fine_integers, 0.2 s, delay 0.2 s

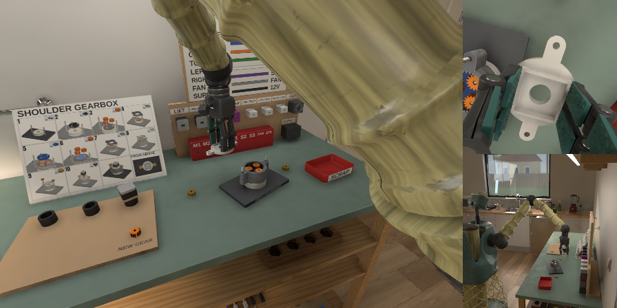R 248 -802 965, 0 1 -100, 42 -91 -1, 48. Camera 365 -162 1263, -20 -86 -47, -97 24 -3
24819,-80181,96535,-30570,-6713,36,4829

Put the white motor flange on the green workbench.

28158,-82766,90675,-30640,-6722,-66,3591
